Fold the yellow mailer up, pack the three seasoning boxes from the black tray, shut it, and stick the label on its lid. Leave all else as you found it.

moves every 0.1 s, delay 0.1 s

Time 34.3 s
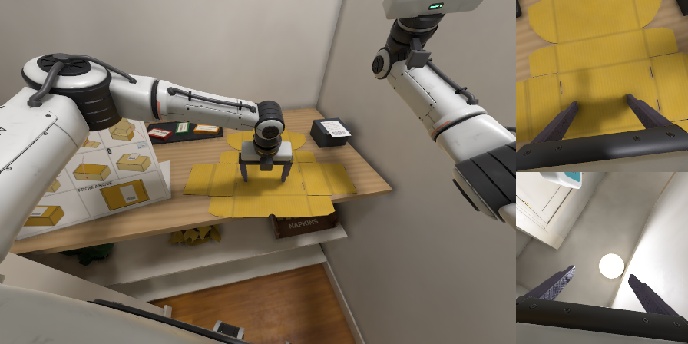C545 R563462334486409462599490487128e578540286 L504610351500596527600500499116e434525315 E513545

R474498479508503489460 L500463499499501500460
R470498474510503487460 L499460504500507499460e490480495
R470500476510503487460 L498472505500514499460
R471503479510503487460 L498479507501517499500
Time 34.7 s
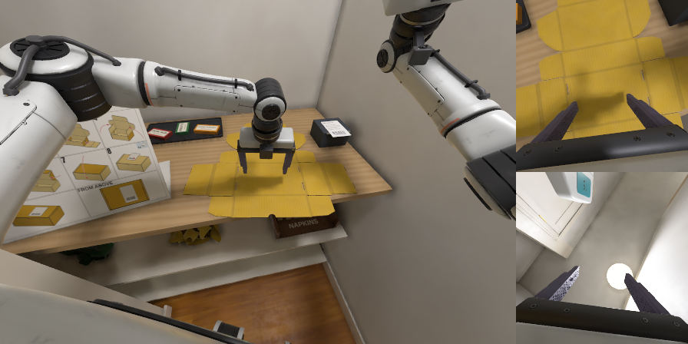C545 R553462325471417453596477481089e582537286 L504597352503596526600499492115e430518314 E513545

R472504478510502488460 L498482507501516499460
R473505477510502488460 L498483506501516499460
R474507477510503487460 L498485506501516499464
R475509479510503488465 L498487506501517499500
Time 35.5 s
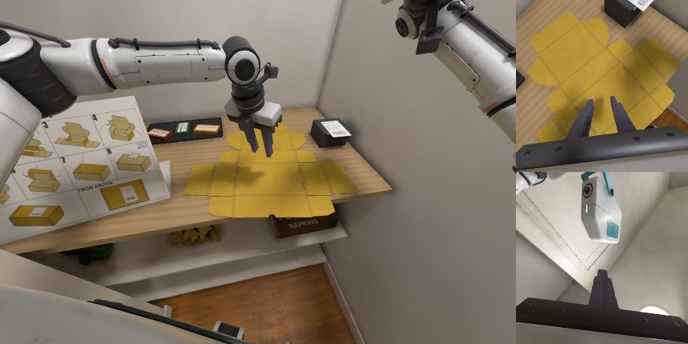C545 R530468306442451436580453464000e588529282 L502584357519595523582497443040e420519312 E513545

R478515482511503488500 L498493506502516499500
R480515483511502489500 L498494505502517499500e495501499
R481516484510502489500 L498495505501517499500e495502499
R482517486510503489500 L497497505501516499500e496504500
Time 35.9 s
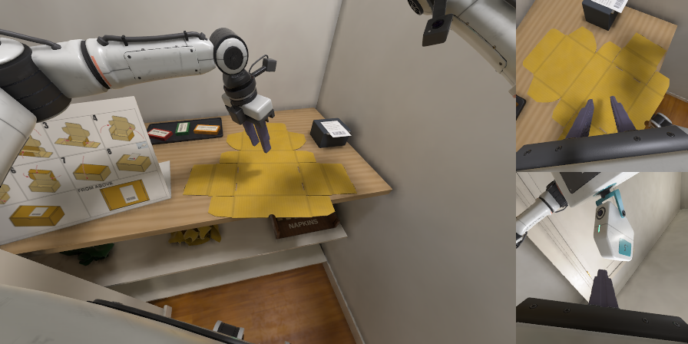C545 R520475298432472432570446453000e591524280 L501581359526595519565498424040e417520311 E513545

R484517486511503489500 L498499505501516499500
R484518487510502489500 L498499505501517499500
R485518488510502490500 L497500505501517499500
R486518489510503490500 L497502506501517499500
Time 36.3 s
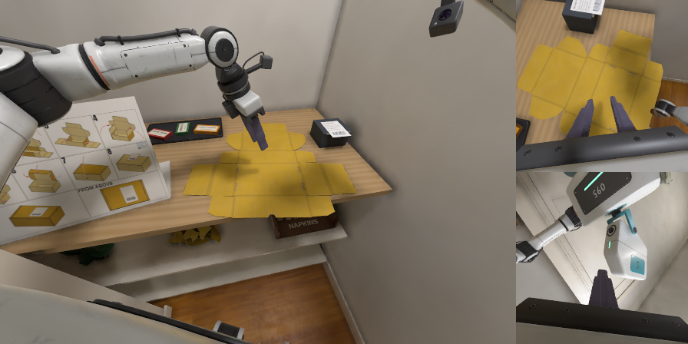C545 R513483292427495432559444442000e593519278 L500580362532594513543498410040e416523312 E513545

R487518490510503490500 L498503505501517499500
R488519491511502490500 L497505505501516499500
R488520492511502490500e502485493 L497507505502516499500
R488520493510503490500 L497509505502516499500
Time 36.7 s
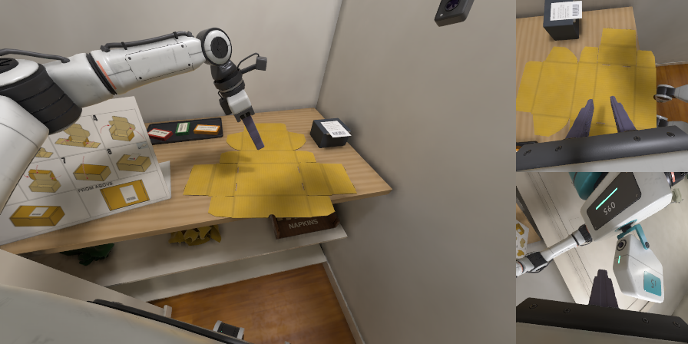C545 R507491288425517435548446431000e594514275 L499582364536593506519499402040e417527313 E513545

R490520494510503490500 L498513504501515499500
R491521495510503490500 L499528503501510499500e502512502
R491521495510502491500 L499545501500503500500e499517501
R492520497510502491500 L499552500e499522501
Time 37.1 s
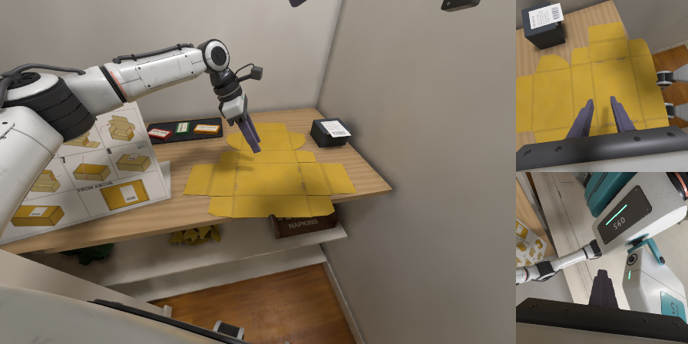C545 R502500285427537443537451421000e595509273 L498592365538593500500500400040e419533314 E513545

R493520498510503491500e500493497 L500549500e499522500
R494520498510503491500e501488493 L501534500
R495521499510502491500 L501518500
R495521500510502491500 L501511500
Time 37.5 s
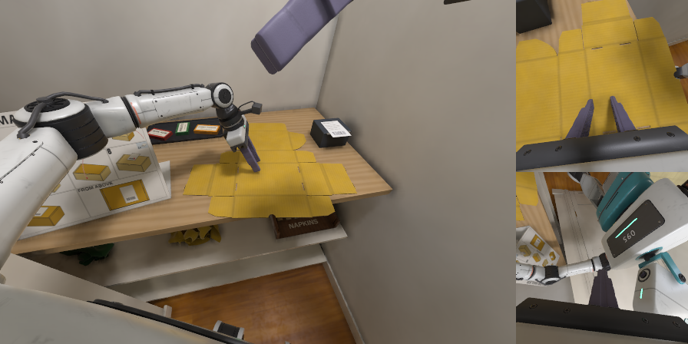C545 R499509284431555452528459413000e596504270 L498609365537593500500499400040e419540314 E513545

R495522501510503492500 L501511500
R497522503509503492500 L501512500
R499522504509502491500
R498523506509502491500
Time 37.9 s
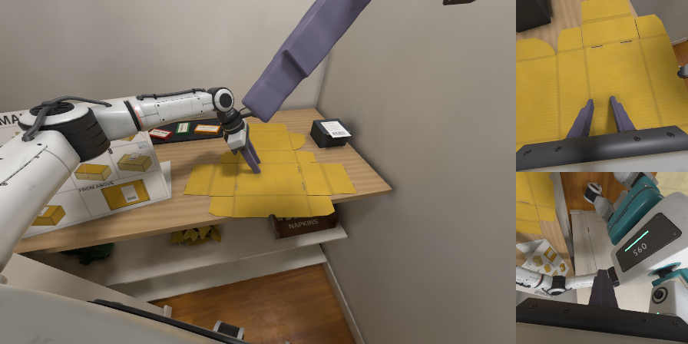C545 R497519285438570464520470407000e595500269 L499610366538593500501500400040e419541314 E513545

R499524506509503491500
R501524507509503491500
R502524508509503492500e498490494
R502524509509503492500
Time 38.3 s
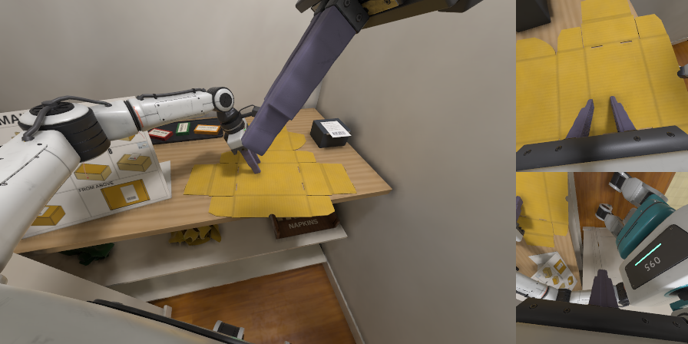C545 R497530287448582477513481403000e595497267 L499610366538593500501500400040e419541314 E513545

R503524509508503491500
R504524509508502491500
R505525510508502492500
R507525510507503492500
